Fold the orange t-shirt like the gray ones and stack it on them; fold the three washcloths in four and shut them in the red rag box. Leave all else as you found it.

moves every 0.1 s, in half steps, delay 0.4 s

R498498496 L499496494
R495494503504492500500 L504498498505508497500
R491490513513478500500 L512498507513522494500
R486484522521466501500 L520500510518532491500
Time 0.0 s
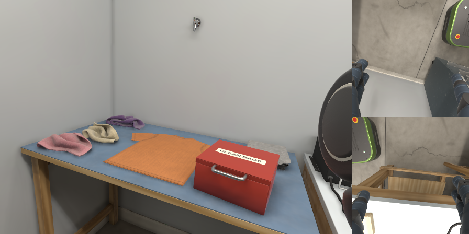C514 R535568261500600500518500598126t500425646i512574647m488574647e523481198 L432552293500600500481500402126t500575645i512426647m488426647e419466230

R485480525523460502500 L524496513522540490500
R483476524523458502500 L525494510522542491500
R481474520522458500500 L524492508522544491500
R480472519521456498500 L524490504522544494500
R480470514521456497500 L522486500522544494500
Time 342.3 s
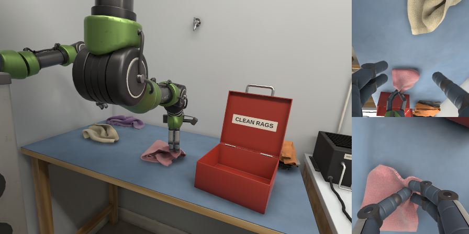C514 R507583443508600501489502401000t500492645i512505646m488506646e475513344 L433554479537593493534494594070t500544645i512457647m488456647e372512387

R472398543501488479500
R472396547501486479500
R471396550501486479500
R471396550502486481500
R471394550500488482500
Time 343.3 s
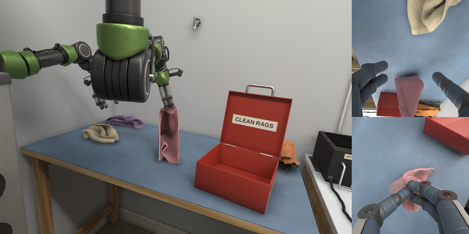C514 R497543460533594505507503400000t500492645i512504646m488506646e478513356 L433554479537593493534494594070t500544645i512457647m488456647e372512387

R474406548501492488500
R476410547501492488500
R475412545499494489500
R477418544500494491500
R478422542500494491500i500488493
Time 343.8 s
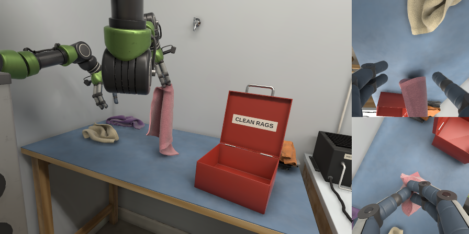C514 R493523471541591508514503401000t500492645i512503646m488506646e476511371 L433554479537593493534494594070t500544645i512457647m488456647e372512387

R480428541501494493500
R483432537501494493500
R484438535501494493500
R485446529501496493500
R489462519
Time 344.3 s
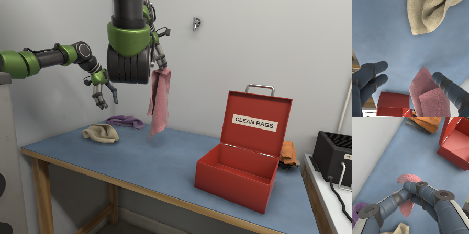C514 R488507480546588510518502402000t500493645i512498643m488506646e473506386 L433554479537593493534494594070t500544645i512457647m488456647e372512387

R494480510501498497500
R498492501
hold
hold
hold
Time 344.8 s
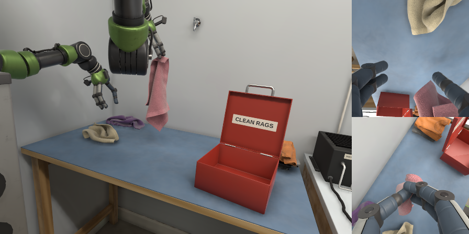C514 R485497486549586512521501402000t500493645i512498643m488506646e471502395 L433554479537593493534494594070t500544645i512457647m488456647e372512387

hold
hold
hold
hold
hold
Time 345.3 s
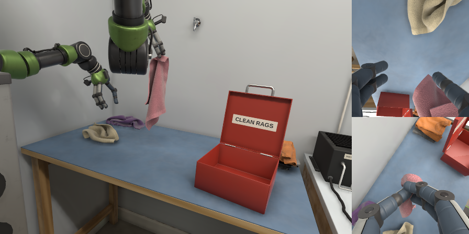C514 R486497486550586512521501402000t500493645i512498643m488506646e471502395 L433554479537593493534494594070t500544645i512457647m488456647e372512387

hold
hold
hold
hold
hold
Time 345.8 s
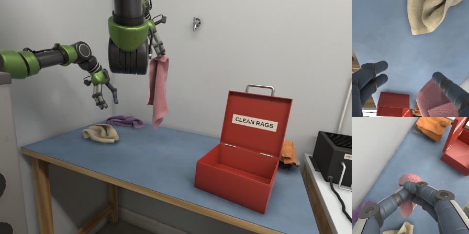C514 R485497486550586512521501402000t500493645i512498643m488506646e471502395 L433554479537593493534494594070t500544645i512457647m488456647e372512387

hold
hold
hold
hold
hold
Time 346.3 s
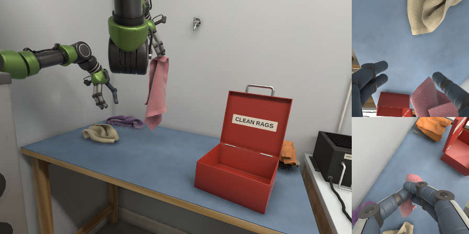C514 R485497486550586512521501402000t500493645i512498643m488506646e471502395 L433554479537593493534494594070t500544645i512457647m488456647e372512387

hold
hold
hold
hold
hold
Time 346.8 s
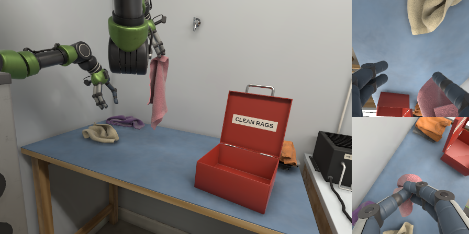C514 R485497486550586512521501402000t500493645i512498643m488506646e471502395 L433554479537593493534494594070t500544645i512457647m488456647e372512387

hold
hold
hold
hold
hold
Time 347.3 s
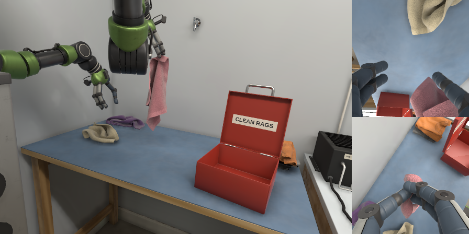C514 R485497486550586512521501402000t500493645i512498643m488506646e471502395 L433554479537593493534494594070t500544645i512457647m488456647e372512387

hold
hold
hold
hold
hold
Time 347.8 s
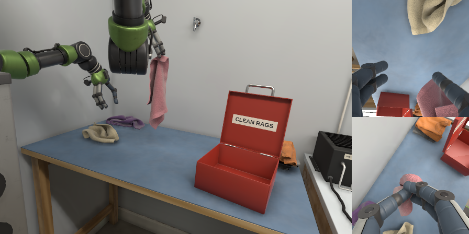C514 R485497486550586512521501402000t500493645i512498643m488506646e471502395 L433554479537593493534494594070t500544645i512457647m488456647e372512387

hold
hold
hold
hold
hold
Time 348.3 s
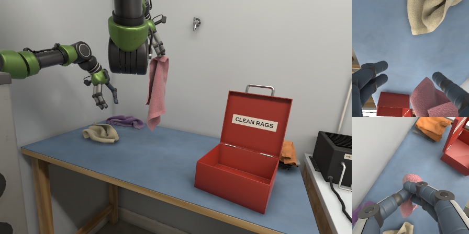C514 R485497486550586512521501402000t500493645i512498643m488506646e471502395 L433554479537593493534494594070t500544645i512457647m488456647e372512387

hold
hold
hold
hold
hold
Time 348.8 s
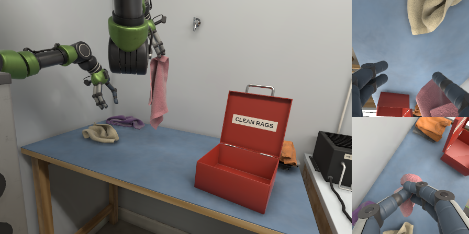C514 R485497486550586512521501402000t500493645i512498643m488506646e471502395 L433554479537593493534494594070t500544645i512457647m488456647e372512387

hold
hold
hold
hold
hold
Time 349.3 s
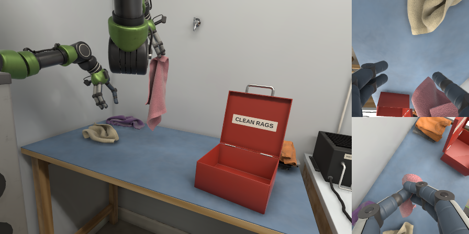C514 R485497486550586512521501402000t500493645i512498643m488506646e471502395 L433554479537593493534494594070t500544645i512457647m488456647e372512387

hold
hold
hold
hold
hold
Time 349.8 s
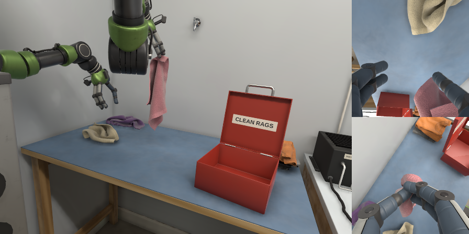C514 R485497486550586512521501402000t500493645i512498643m488506646e471502395 L433554479537593493534494594070t500544645i512457647m488456647e372512387

hold
hold
hold
hold
hold
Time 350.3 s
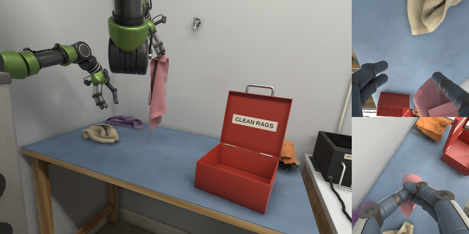C514 R485497486550586512521501402000t500493645i512498643m488506646e471502395 L433554479537593493534494594070t500544645i512457647m488456647e372512387

hold
hold
hold
hold
hold
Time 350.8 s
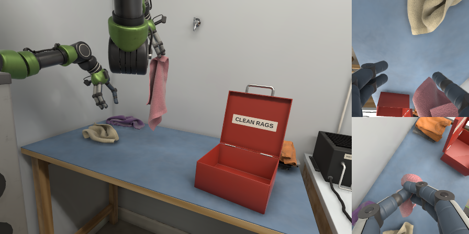C514 R485497486550586512521501402000t500493645i512498643m488506646e471502395 L433554479537593493534494594070t500544645i512457647m488456647e372512387

hold
hold
hold
hold
hold
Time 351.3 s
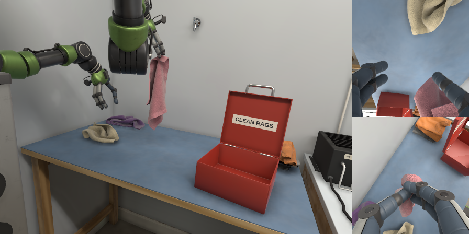C514 R485497486550586512521501402000t500493645i512498643m488506646e471502395 L433554479537593493534494594070t500544645i512457647m488456647e372512387

hold
hold
hold
hold
hold
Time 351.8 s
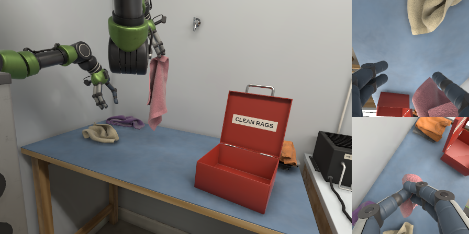C514 R485497486550586512521501402000t500493645i512498643m488506646e471502395 L433554479537593493534494594070t500544645i512457647m488456647e372512387

hold
hold
hold
hold
hold
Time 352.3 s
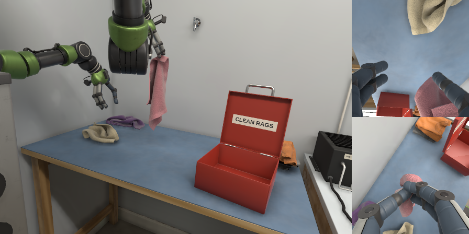C514 R485497486550586512521501402000t500493645i512498643m488506646e471502395 L433554479537593493534494594070t500544645i512457647m488456647e372512387

hold
hold
hold
hold
hold
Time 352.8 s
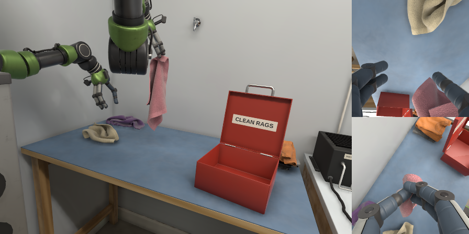C514 R485497486550586512521501402000t500493645i512498643m488506646e471502395 L433554479537593493534494594070t500544645i512457647m488456647e372512387

hold
hold
hold
hold
hold
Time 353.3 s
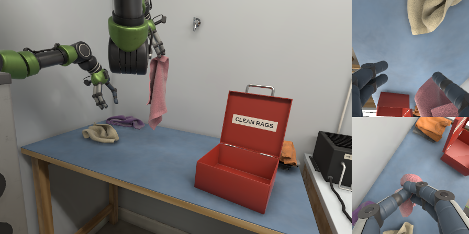C514 R485497486550586512521501402000t500493645i512498643m488506646e471502395 L433554479537593493534494594070t500544645i512457647m488456647e372512387

hold
hold
hold
hold
hold
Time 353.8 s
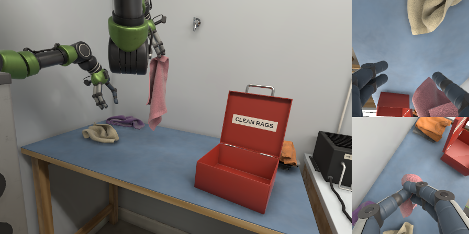C514 R485497486550586512521501402000t500493645i512498643m488506646e471502395 L433554479537593493534494594070t500544645i512457647m488456647e372512387

hold
hold
hold
hold
hold
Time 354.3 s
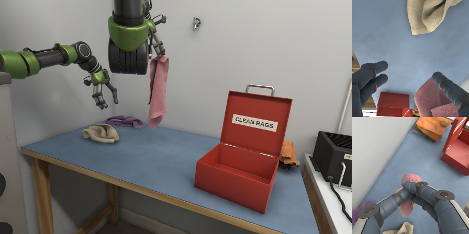C514 R485497486550586512521501402000t500493645i512498643m488506646e471502395 L433554479537593493534494594070t500544645i512457647m488456647e372512387

hold
hold
hold
hold
hold
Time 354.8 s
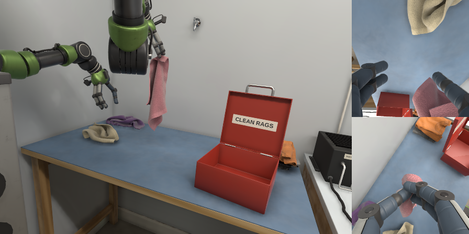C514 R485497486550586512521501402000t500493645i512498643m488506646e471502395 L433554479537593493534494594070t500544645i512457647m488456647e372512387

hold
hold
hold
hold
hold
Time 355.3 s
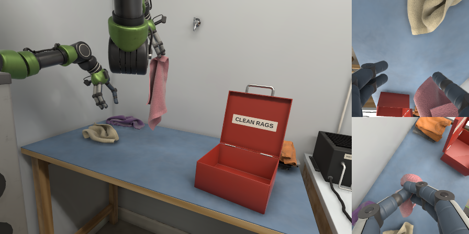C514 R485497486550586512521501402000t500493645i512498643m488506646e471502395 L433554479537593493534494594070t500544645i512457647m488456647e372512387

hold
hold
hold
hold
hold
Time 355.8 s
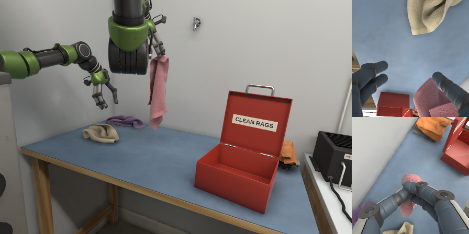C514 R485497486550586512521501402000t500493645i512498643m488506646e471502395 L433554479537593493534494594070t500544645i512457647m488456647e372512387

hold
hold
hold
hold
hold
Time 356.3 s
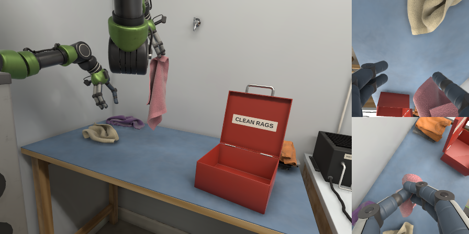C514 R485497486550586512521501402000t500493645i512498643m488506646e471502395 L433554479537593493534494594070t500544645i512457647m488456647e372512387

hold
hold
hold
hold
hold
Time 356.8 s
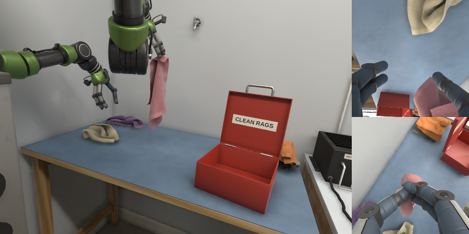C514 R485497486550586512521501402000t500493645i512498643m488506646e471502395 L433554479537593493534494594070t500544645i512457647m488456647e372512387

L505496496502496495500t500493500i500507500m500506500
L511494495501490488500t500488500i500512500m500512500
L517492494501484484500t500488500i500512500m500512500
L520490495501480479500t500497500i500502500m500502500
L524488495500478478500t500489497i500509498m500509498
L526486494501476475500t500497499i500503499m500503499
L528486493502472472500t500490498i500509498m500509498
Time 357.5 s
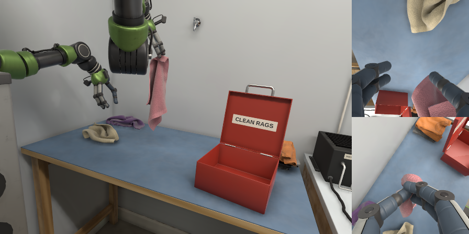C514 R486497486550586512521501402000t500493645i512498643m488506646e471502395 L434553479541591495529492595051t500534645i512466647m488465647e372512385

L530484492501470470500t500503502i500499501m500500501
L532484493502468468500m500499501
L534484492501468466500
L534484492501466466500
L536486491500466464500t500501500
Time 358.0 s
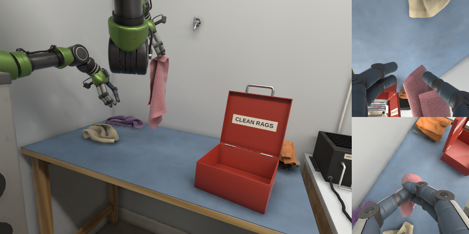C514 R486497486550586512521501402000t500493645i512498643m488506646e471502395 L440551478556582504510488599036t500526644i512473645m488473646e369511380

L536484491501466466500
L538484491501468466500
L536482491501468466500
L536484491501470466500
L534486492502470468500
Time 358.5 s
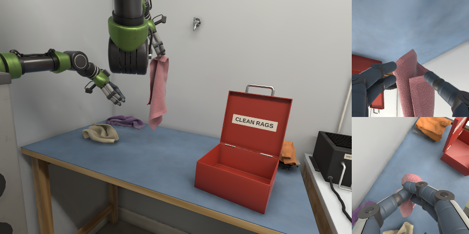C514 R486497486550586512521501402000t500493645i512498643m488506646e471502395 L447548478571568520484488598043t500531646i512470647m488470647e364510376

L532486493503472470500
L530484494502474472500
L528486493502476472500
L524486495502478477500
L520488495501482479500
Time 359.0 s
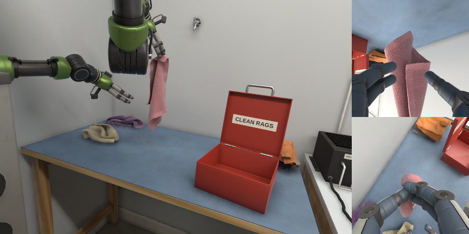C514 R485497486550586512521501402000t500493645i512498643m488506646e471502395 L454545477578551536462493592044t500531646i512470647m488470647e359509377

L513492496500488487500
hold
hold
hold
hold
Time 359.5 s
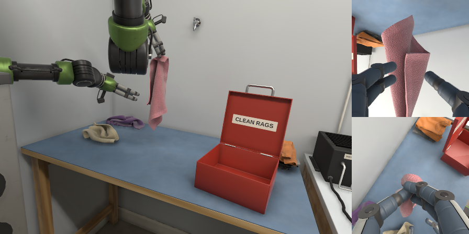C514 R486497486550586512521501402000t500493645i512498643m488506646e471502395 L458542476579539547449499586044t500531646i512470647m488470647e357509380

hold
L508502498502494499500t500498500i500502500m500502500
L517506498503490496500t500491498i500507499m500507499
L527510500504484494500t500497500i500502500m500502500
L532512502505482493500t500491497i500507498m500507498
L535514503507478492500t500501500i500500501m500499500
L538514506507476492500t500502501
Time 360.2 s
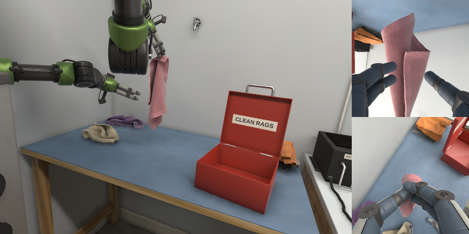C514 R485497486550586512521501402000t500493645i512498643m488506646e471502395 L459542476579537549447500585042t500530646i512471647m488471647e357510382

L537514508507478492500i500498501m500498501
L537512513507480492500t500502501
L535512516
L534512519
L530510521
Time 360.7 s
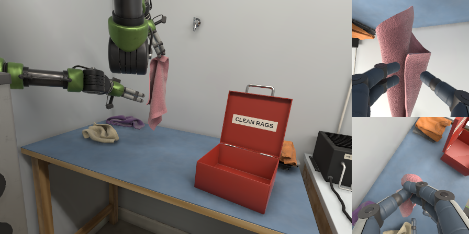C514 R486497486550586512521501402000t500493645i512498643m488506646e471502395 L466545478573531561436500576035t500526645i512474647m488474646e363512389

L527510523500498500500
L522508523
L519506520
hold
L505500506
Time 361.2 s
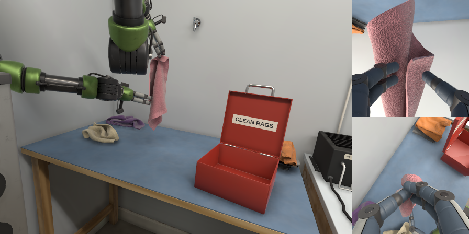C514 R486497486550586512521501402000t500493645i512498643m488506646e471502395 L472548482569527567430500572036t500527646i512474647m488474646e372513394

hold
hold
hold
hold
hold
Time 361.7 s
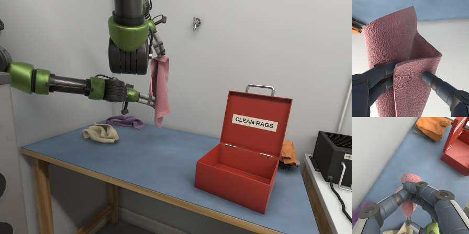C514 R486497486550586512521501402000t500493645i512498643m488506646e471502395 L475549485568528567430500571036t500527646i512474647m488474646e375513396

hold
hold
hold
hold
hold
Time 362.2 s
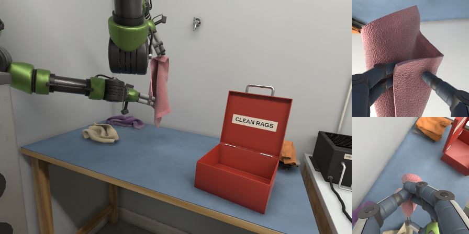C514 R486497486550586512521501402000t500493645i512498643m488506646e471502395 L475549485568528567430500571036t500527646i512474647m488474646e375513396

hold
hold
hold
hold
hold
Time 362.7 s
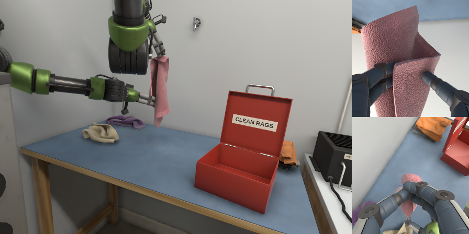C514 R486497486550586512521501402000t500493645i512498643m488506646e471502395 L475549485568528567430500571036t500527646i512474647m488474646e375513396

hold
hold
hold
hold
hold
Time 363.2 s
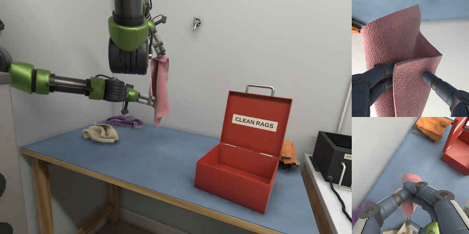C514 R486497486550586512521501402000t500493645i512498643m488506646e471502395 L475549485568528567430500571036t500527646i512474647m488474646e375513396

hold
hold
hold
hold
hold
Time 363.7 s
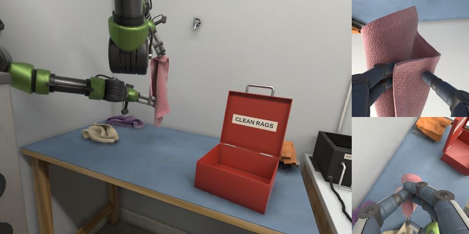C514 R486497486550586512521501402000t500493645i512498643m488506646e471502395 L475549485568528567430500571036t500527646i512474647m488474646e375513396

hold
hold
hold
hold
hold
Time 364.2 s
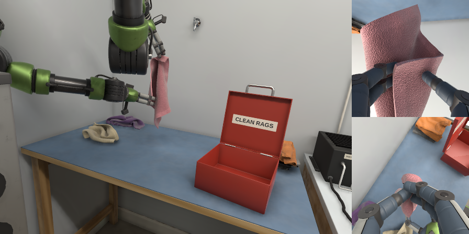C514 R486497486550586512521501402000t500493645i512498643m488506646e471502395 L475549485568528567430500571036t500527646i512474647m488474646e375513396

hold
hold
Lt500496500i500505500m500504500
Lt500495500m500505500
Lt500495500i500505500
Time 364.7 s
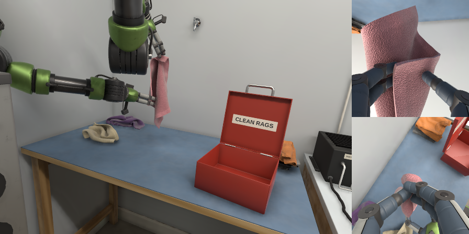C514 R486497486550586512521501402000t500493645i512498643m488506646e471502395 L475549485568528567430500571036t500527646i512474647m488474646e375513396

Lt500495500i500506500m500505500
Lt500495500i500505500m500505500
Lt500495500i500506500m500505500
Lt500495500i500506500m500505500
Lt500495500i500506500m500505500
Lt500495500i500506500m500505500
